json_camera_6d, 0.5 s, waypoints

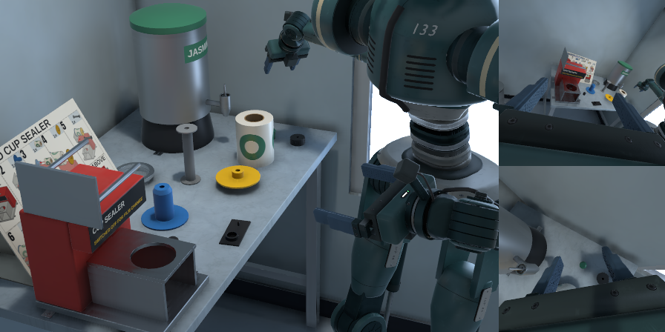R 86 -281 2361, -19 41 89, 95 -17 28, 66. L 144 40 1223, -72 -18 67, 64 -53 55, 110. Base. Camera 1114, -3 -88 -48
{"right": {"position": [0.086, -0.281, 2.361], "rotation": [-0.266, -0.896, 0.356, 0.945, -0.170, 0.279], "gripper": 0.066}, "left": {"position": [0.144, 0.040, 1.223], "rotation": [-0.262, -0.826, -0.499, 0.644, -0.535, 0.547], "gripper": 0.110}, "base": [0.000, 0.000, 0.000]}

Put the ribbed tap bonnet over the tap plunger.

{"right": {"position": [0.142, -0.108, 2.404], "rotation": [-0.096, -0.910, 0.402, 0.994, -0.070, 0.079], "gripper": 0.066}, "left": {"position": [0.143, 0.040, 1.223], "rotation": [-0.262, -0.826, -0.499, 0.644, -0.535, 0.547], "gripper": 0.110}, "base": [0.000, 0.000, 0.000]}
